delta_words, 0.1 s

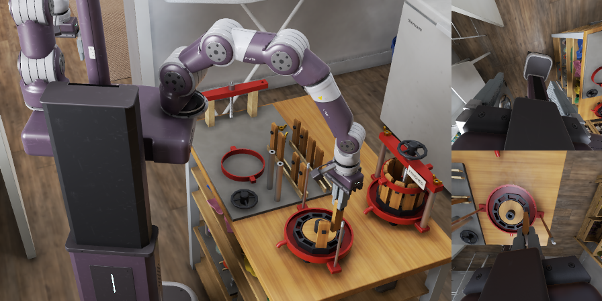R 319 1187 1204, 0 100 0, 56 0 -83, 11. L -496 1022 1692, 0 100 0, 100 0 -8, 94. Base. Camera 1408, 0 64 77, 100 -1 0

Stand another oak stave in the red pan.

R down 34 tipaway 0 close 11 L right 0 B500500500
